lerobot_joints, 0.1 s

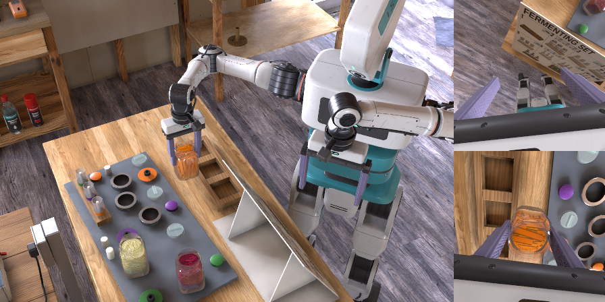R joints 118 111 -107 123 -94 103 -38, 262 -494 130, 1 0 -100, 77 -64 1, 76. L joints 128 9 -97 71 -54 102 -117, 440 17 375, 0 0 -100, 0 -100 0, 128. Torso joints 407. Base. Camera 1362 165 1374, -66 -30 -69, -41 91 -1
{"right_j1.pos": 118.2, "right_j2.pos": 111.4, "right_j3.pos": -107.0, "right_j4.pos": 122.7, "right_j5.pos": -93.7, "right_j6.pos": 102.6, "right_j7.pos": -37.6, "right_grip.pos": 59, "left_j1.pos": 128.3, "left_j2.pos": 9.1, "left_j3.pos": -97.0, "left_j4.pos": 70.8, "left_j5.pos": -53.8, "left_j6.pos": 101.7, "left_j7.pos": -116.8, "left_grip.pos": 100, "t1.pos": 406.6, "forward.pos": 0.0, "left.pos": 0.0, "turn_left.pos": 0.0}

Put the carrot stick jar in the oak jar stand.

{"right_j1.pos": 107.8, "right_j2.pos": 121.1, "right_j3.pos": -96.4, "right_j4.pos": 127.0, "right_j5.pos": -91.9, "right_j6.pos": 102.4, "right_j7.pos": -44.2, "right_grip.pos": 51, "left_j1.pos": 128.4, "left_j2.pos": 9.2, "left_j3.pos": -96.9, "left_j4.pos": 70.9, "left_j5.pos": -53.8, "left_j6.pos": 101.7, "left_j7.pos": -116.8, "left_grip.pos": 100, "t1.pos": 405.7, "forward.pos": 0.0, "left.pos": 0.0, "turn_left.pos": 0.0}
